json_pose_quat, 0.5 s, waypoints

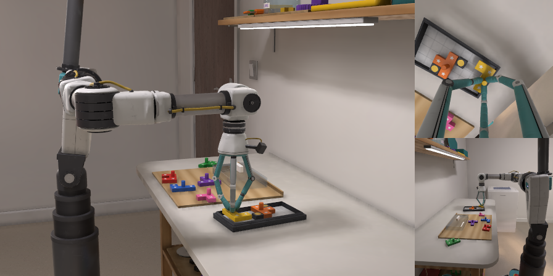R 468 -478 52, -2 -1 -100, -95 -31 2, 7, tips 0 -9 199, 10 6 199, -8 5 199. Camera 202 -1790 506, 15 97 -19, 99 -15 -1
{"arm": {"position": [0.468, -0.478, 0.052], "rotation": [0.011, 0.810, -0.586, -0.004], "gripper": 0.007, "thumb": [0.000, -0.009, 0.199], "index": [0.010, 0.006, 0.199], "middle": [-0.008, 0.005, 0.199]}}

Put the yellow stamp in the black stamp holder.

{"arm": {"position": [0.466, -0.480, 0.038], "rotation": [0.011, 0.808, -0.590, -0.005], "gripper": 0.000, "thumb": [0.000, 0.002, 0.195], "index": [-0.008, -0.004, 0.190], "middle": [0.008, -0.004, 0.192]}}
